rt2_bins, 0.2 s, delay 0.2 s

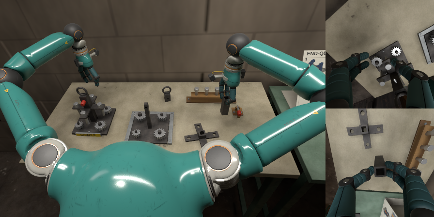R 426 -311 1015, 3 0 -100, 99 17 3, 20, tips 0 -18 145, 12 19 146, -12 19 147. L 558 292 1016, 0 0 -100, -58 -81 0, 48, tips 0 33 145, 12 -32 147, -12 -32 147. Base. Camera -199 -137 1571, 71 10 -70, 7 -100 -7

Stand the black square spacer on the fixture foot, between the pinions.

0 125 164 140 127 128 123 244 128 128 128 128 128 128 128 128 128 128 128 128 128 128 128 156 128 128 128 128 128 128 128 128 128 128 128 128
